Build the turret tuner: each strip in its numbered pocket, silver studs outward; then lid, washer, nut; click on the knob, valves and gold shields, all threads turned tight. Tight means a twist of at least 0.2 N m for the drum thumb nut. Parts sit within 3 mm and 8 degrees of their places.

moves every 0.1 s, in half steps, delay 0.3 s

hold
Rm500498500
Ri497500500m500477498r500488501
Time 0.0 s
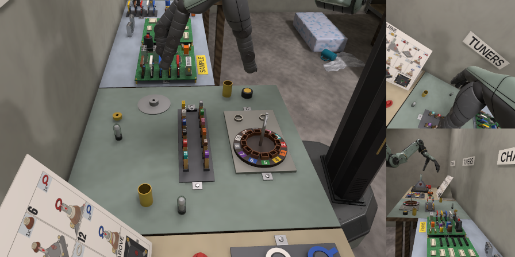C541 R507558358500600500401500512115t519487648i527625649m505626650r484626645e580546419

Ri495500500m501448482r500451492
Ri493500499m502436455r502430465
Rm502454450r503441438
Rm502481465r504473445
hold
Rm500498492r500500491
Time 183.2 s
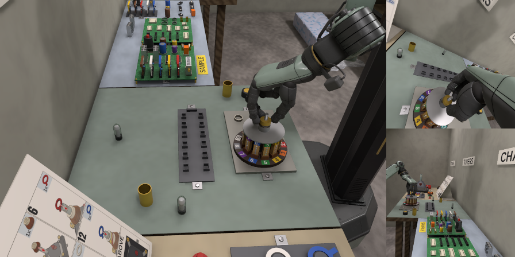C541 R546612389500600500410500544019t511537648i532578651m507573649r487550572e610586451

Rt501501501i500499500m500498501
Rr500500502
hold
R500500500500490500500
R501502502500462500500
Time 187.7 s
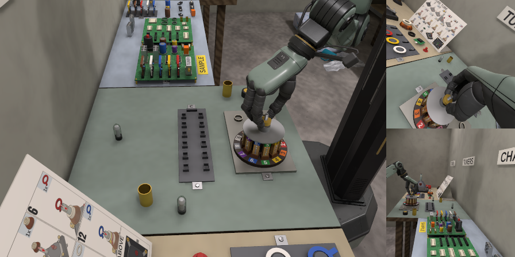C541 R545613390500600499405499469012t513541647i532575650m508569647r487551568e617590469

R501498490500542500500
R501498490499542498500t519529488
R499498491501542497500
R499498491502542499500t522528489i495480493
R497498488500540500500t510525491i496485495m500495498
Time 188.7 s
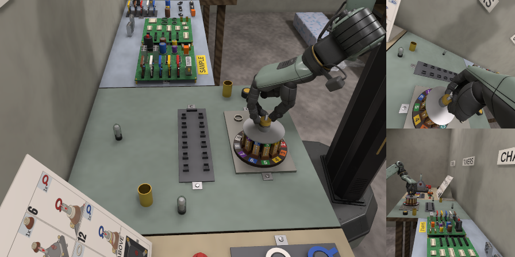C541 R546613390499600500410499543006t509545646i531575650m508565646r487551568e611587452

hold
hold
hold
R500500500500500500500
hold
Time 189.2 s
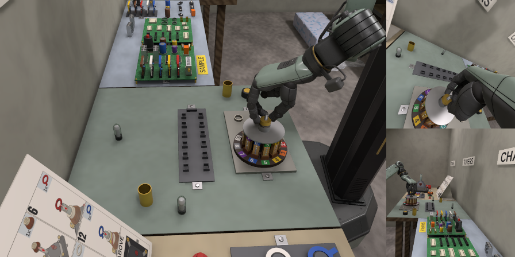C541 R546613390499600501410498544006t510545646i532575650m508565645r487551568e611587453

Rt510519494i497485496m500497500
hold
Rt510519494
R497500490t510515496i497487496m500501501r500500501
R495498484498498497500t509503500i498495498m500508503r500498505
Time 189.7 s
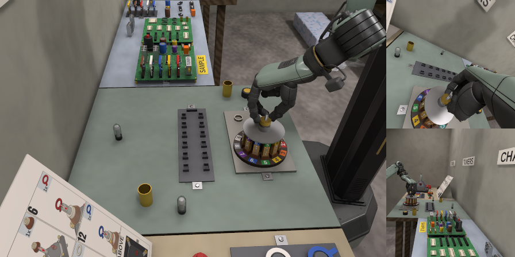C541 R546613391498600501411498545003t512546646i532575650m508563645r487551568e611587453

R494498483498496497500t509490502i499503499m500515504r500497509
Rt509487502i499504499m500515503r500500508
Rt512488502i499505499r500499507
Rt508494501i500503500
R501500502t502498500
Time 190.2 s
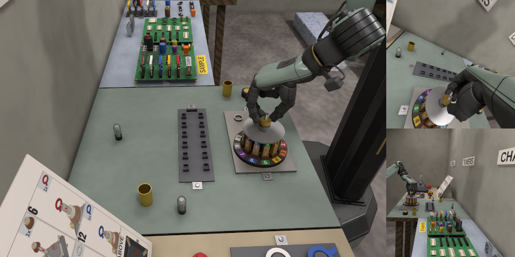C541 R546612390499600500410499544018t512538647i531576650m508574649r487549575e611587452

Rt499501500
Rt497502500
hold
R500500500500480500500t499501500
R501502502500450500500
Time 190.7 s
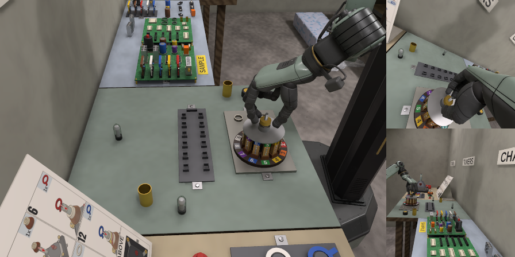C541 R546612389499600500410500543029t521531648i531580650m508580650r487548580e610586451

R501502506500434500500
R500500504500428500500
R501500502499426498500
R500500500499428498500
R500500500498430501500
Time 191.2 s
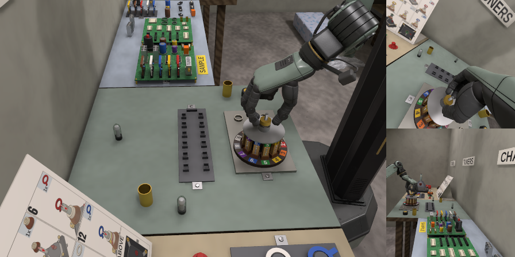C541 R546613389500600501400500507028t519532649i531580650m508580650r487548580e613589459

R501500502498432501500
R499500503498434501500
R498500501497434499500
R499500498499434498500
R497498499500432500500
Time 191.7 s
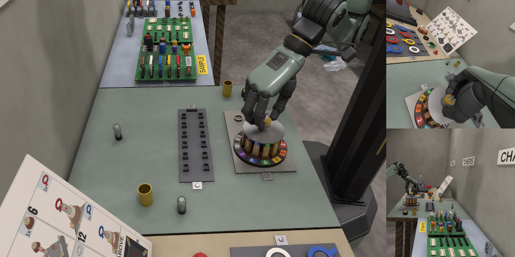C541 R546613389500600501418500442028t519532649i531580650m508580650r487548580e617590470

R498498501500432500500
R498500501499430498500
R498500501499436498500
R498500501500462500500
R500500500500488500500
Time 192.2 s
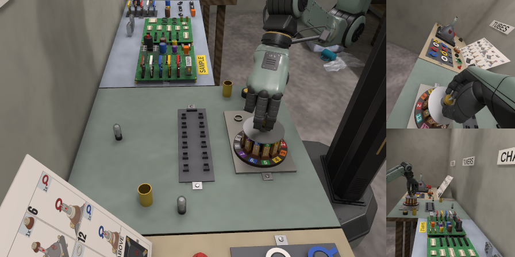C541 R545612389499600500470500405028t519532649i531580650m508580650r487548580e613590469

hold
hold
R503500501t500502500i500499500m500498500
R506500499t500505500i500496500m500495500
Ri500493500
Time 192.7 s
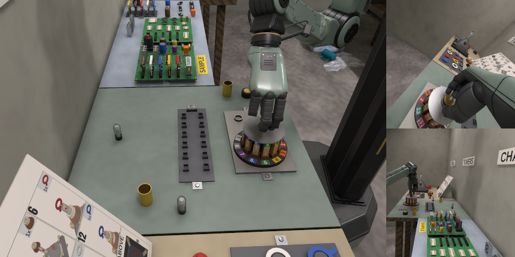C541 R545613389500600500494500400028t519532649i531580650m508580650r487548580e607589466

R502500499500502500500t500504500i500496500m501500500
R502500499500518500500t500499500i500496500
R503500501500534500500t501508498i499497499m500495498
R502500499500540500500t503529489i498487495m499484493r500501497
R500500500500542500500t506546477i496478491m498475488r500500496
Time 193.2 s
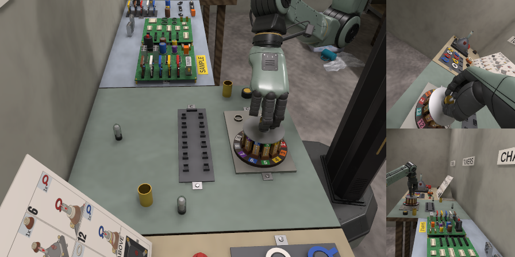C541 R546613389500600500487500401021t519536649i531575650m508578650r487548580e609589467

R500498500500544500500t507548475i496477491m498473487
R497498499500542500500t507541480i497482493m499476489r500500497
R495498499500542500500t509541479i497482492m502476488r500500497
R496498500501544502500t511544477i497481491m503475487r500500497
R496498500501544502500t512543479i497483493m500475488r500501497
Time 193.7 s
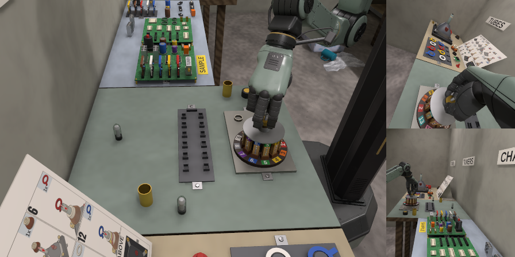C541 R547613389501600500453500412013t516541647i530570649m503576649r487548576e614590470

R496498500501544502500t514539482i497486494m500475489r500501497
R496498500500544500500t513536484i497487495m501477490r500501497
R496498500500544500500t513534486i496489496m499479491r500501497
R496498500500544500500t513531487i496490496m498480491
R495498503501544502500t512529489i497492497m499481492r500501498
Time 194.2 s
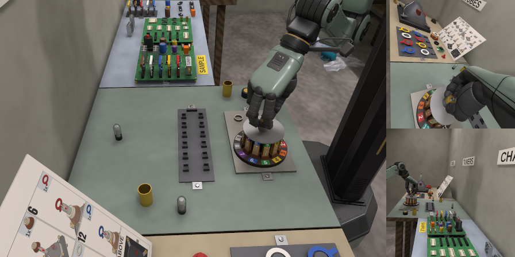C541 R547613388500600500422500437013t513541647i532568648m509578650r487549571e618590471

R492498507503544501500t504525490i498495498m500479491r500502499
R495500510502544499500t495519491i499494497m500482492
R498500513502544499500
R501502513502544499500t492510496i499491497m499482493
R502504511503544498500t492510496i498488496m498482493
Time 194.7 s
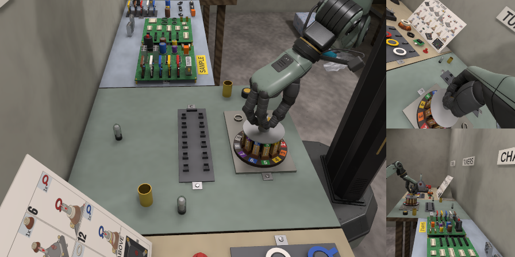C541 R546612387499600499403499476000t531558641i530566648m509576650r487552568e616590466

R502504511503544498500
R504506511503544498500t491509497
R504506511503544498500t491506498i498490496m500485494
R506506510502544496500t490503500i499491497m500487495
R507508508502540496500t490500501i499492497m500489496
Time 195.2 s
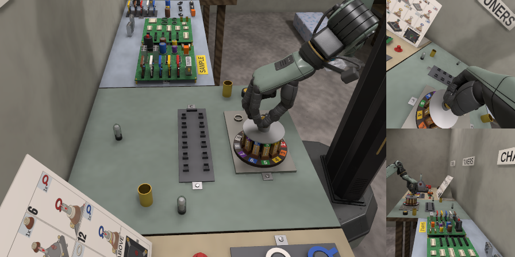C541 R545612387499600499401499513000t532559642i530569649m507575650r487552568e613589460

R509508507503524498500t489498502i499493498m500489496
Rt489496502i499495498m500490496
R510508508504502495500t489495503m500491497
Rt489493503i500496499m499492497
Rt489492503
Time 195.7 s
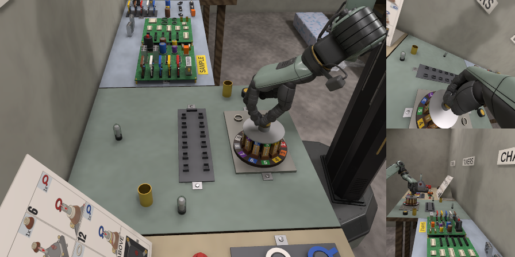C541 R544611387498600498410499543000t532557643i530570650m508575651r487552568e610586451

R501498502500500500500t489491503i500497499
Rm500492497
R505500501i499497499
Rt491495502
R503498501500500500500
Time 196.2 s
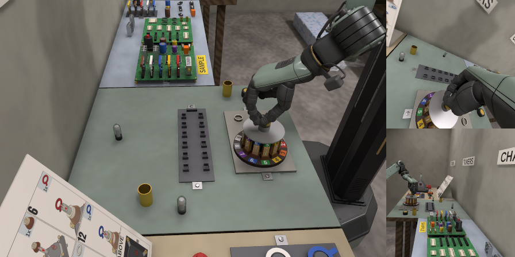C541 R544611387498600498410499544000t530554644i531569650m508573650r487552568e610586450

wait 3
Rt492495502m500496499r500499501
R509506504502498496500t492493502i500501500m500498499r500499502
R517510509506498494500t492487503i501507501m500503500r500498505
R518512510t492481503i501512501m500509500r500497509
R512512509t490480503i501512500m500508499r500497508
